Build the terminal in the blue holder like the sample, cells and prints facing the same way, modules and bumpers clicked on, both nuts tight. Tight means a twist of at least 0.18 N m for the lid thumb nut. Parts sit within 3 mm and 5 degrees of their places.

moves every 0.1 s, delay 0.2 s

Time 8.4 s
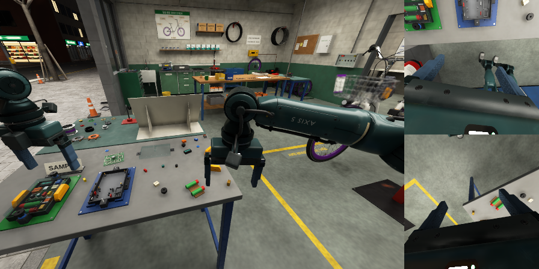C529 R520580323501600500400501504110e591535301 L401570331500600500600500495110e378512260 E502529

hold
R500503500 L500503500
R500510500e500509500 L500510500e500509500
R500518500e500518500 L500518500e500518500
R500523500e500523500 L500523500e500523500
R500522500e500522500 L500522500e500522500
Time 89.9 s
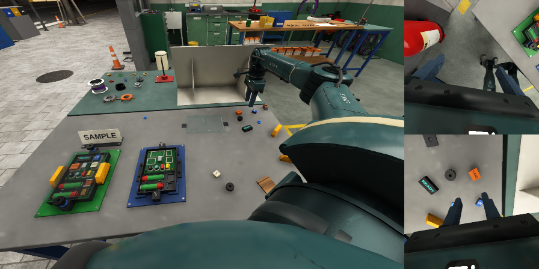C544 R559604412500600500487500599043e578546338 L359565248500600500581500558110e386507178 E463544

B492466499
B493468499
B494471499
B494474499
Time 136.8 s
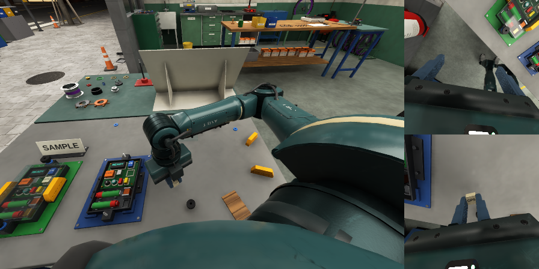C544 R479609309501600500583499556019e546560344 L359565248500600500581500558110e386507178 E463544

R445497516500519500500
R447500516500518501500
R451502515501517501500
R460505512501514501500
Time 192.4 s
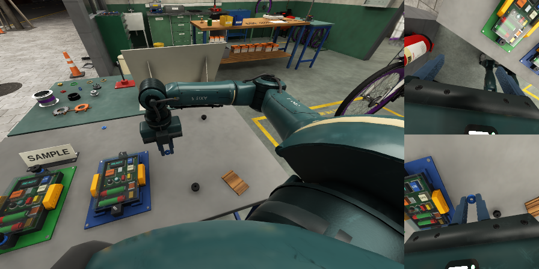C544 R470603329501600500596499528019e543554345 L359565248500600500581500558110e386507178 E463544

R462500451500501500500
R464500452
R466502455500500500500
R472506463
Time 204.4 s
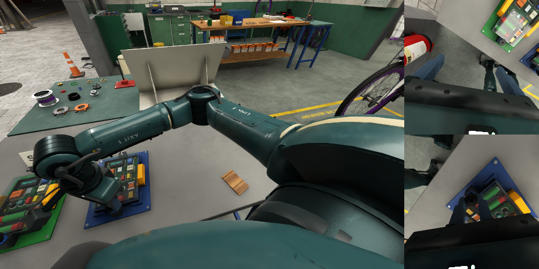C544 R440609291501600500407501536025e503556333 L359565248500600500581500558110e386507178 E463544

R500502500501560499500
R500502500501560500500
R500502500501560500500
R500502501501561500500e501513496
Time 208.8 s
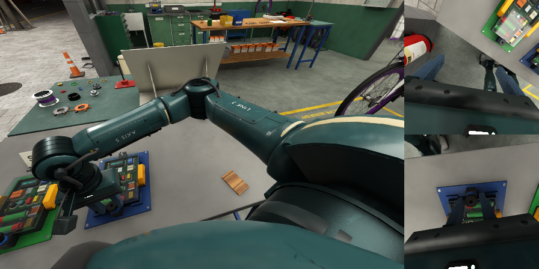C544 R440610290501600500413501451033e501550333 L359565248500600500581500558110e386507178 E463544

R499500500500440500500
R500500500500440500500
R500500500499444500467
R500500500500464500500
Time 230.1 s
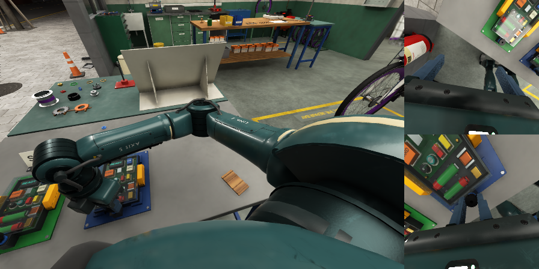C544 R440610290501600501598499481024e502564330 L359565248500600500581500558110e386507178 E463544

hold
hold
hold
hold
hold
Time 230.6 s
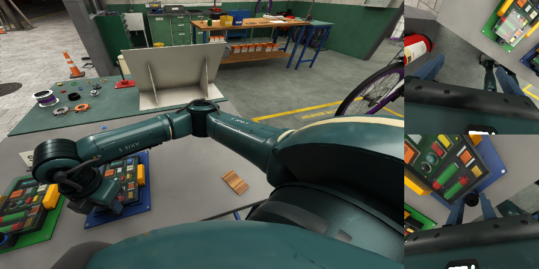C544 R440611290501600500598499480034e502564330 L359565248500600500581500558110e386507178 E463544

R500501500500480500500
R501500501500460500500
R501500500500452500500
R501499500499453500500
R500499500499453500500
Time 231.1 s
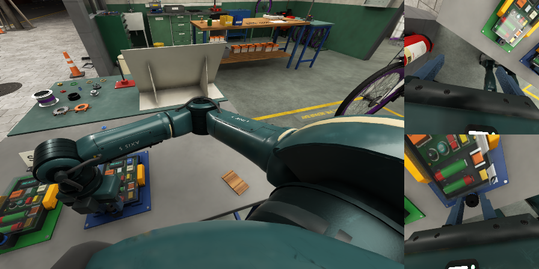C544 R440611290501600500599499517034e503562331 L359565248500600500581500558110e386507178 E463544

R500499500500456500466
R500500500500472500500
hold
R499500499500498500500
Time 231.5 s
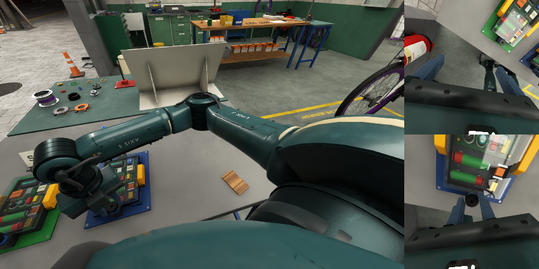C544 R440610290501600500568499573027e502559332 L359565248500600500581500558110e386507178 E463544

R499500499500502500500
R499501500500514500500
R499502500500528500500
R500502499500536500500
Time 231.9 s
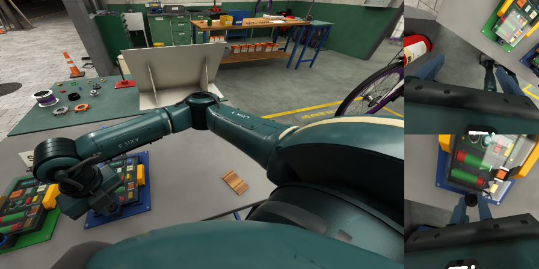C544 R440610290501600500567499574024e502559332 L359565248500600500581500558110e386507178 E463544

R500503499500536500500
R500503499500524500500
hold
hold
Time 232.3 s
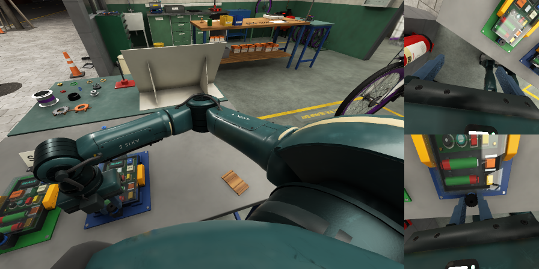C544 R440610290501600500593499538025e503560332 L359565248500600500581500558110e386507178 E463544

hold
R500502500500502500510
hold
hold
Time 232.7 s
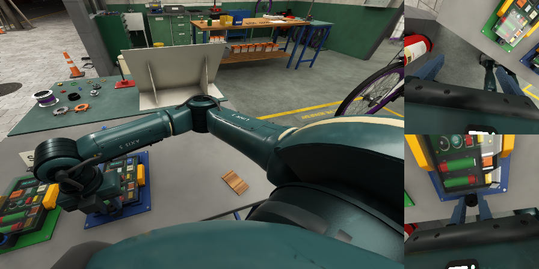C544 R440610290501600500594499534025e503561331 L359565248500600500581500558110e386507178 E463544

hold
R500500500
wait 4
R500491500
R501482503500498500500
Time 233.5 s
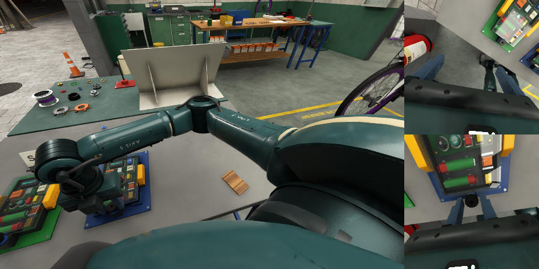C544 R440611290501600500595499533035e503561331 L359565248500600500581500558110e386507178 E463544

R509479517500487500500
R518481534500476500500
R525488548500469500500
R528496554500466500500
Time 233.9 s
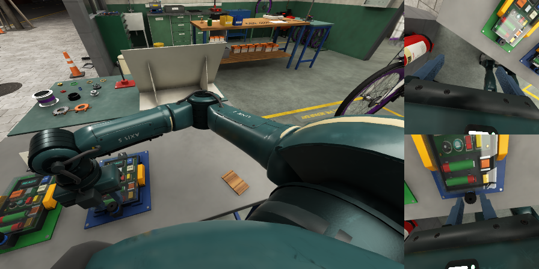C544 R442605293501600500592499540035e505558334 L360565248500600500581500558110e386507178 E463544

R529499557500465500500
R530500556500464500500
R530500556500464500500
R530500556500464500500
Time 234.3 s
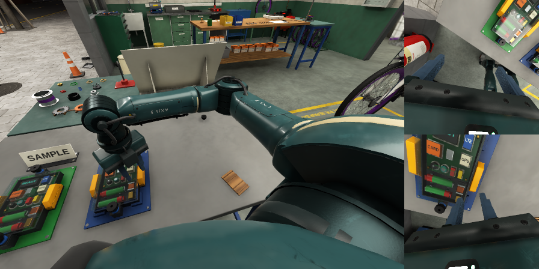C544 R453602315501600500563499578035e523554342 L359565248500600500581500558110e386507178 E463544

R530499557501464500500
R529500556501464500500
R529500556500464500500
R530500556500464500500
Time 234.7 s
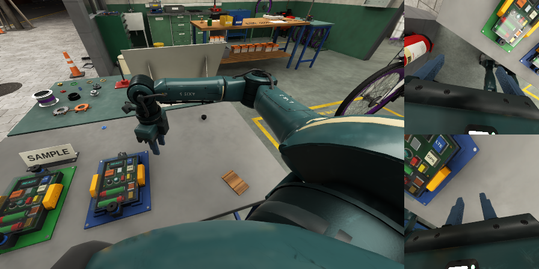C544 R466602339500600500515500599035e541551346 L359565248500600500581500558110e386507178 E463544

R530500556501464500500
R530500556501464500500
R529500556501464500500
R529500556501464500500
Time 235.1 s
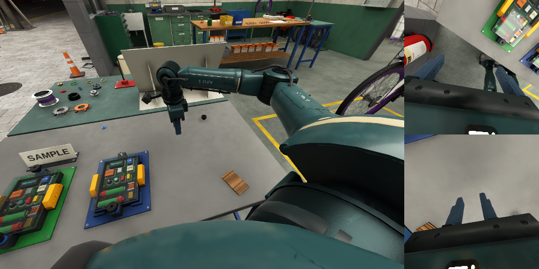C544 R479602363500600500464500593035e552549345 L359565248500600500581500558110e386507178 E463544

R530500555500464499500
R529500555500465499500
R525503549501468500500
R521506540501473500500
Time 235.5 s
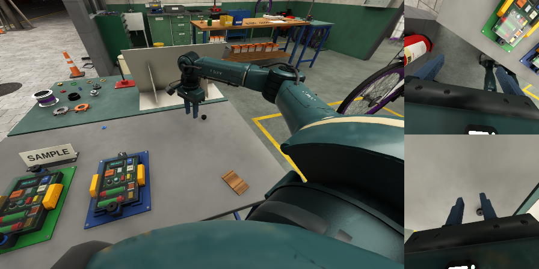C544 R492602387500600500422500562035e555548345 L359565248500600500581500558110e386507178 E463544

R514509525501481500500
R506510513501488500500
R502507505501494499500
R500503501
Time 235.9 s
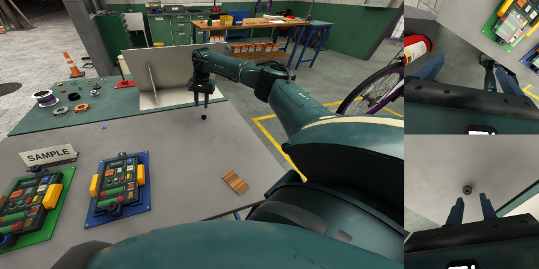C544 R501604404500600500404500529035e549547346 L359565248500600500581500558110e386507178 E463544

hold
R499500500500500500500
hold
hold
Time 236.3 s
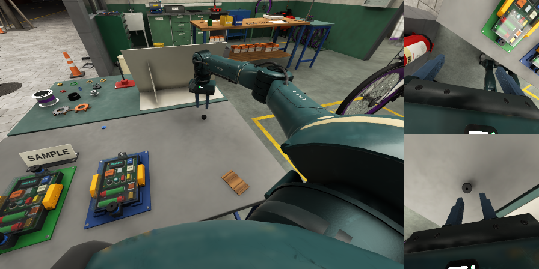C544 R502606405501600500403501523035e548548346 L359565248500600500581500558110e386507178 E463544

hold
B503503504
B507508509
B512515516
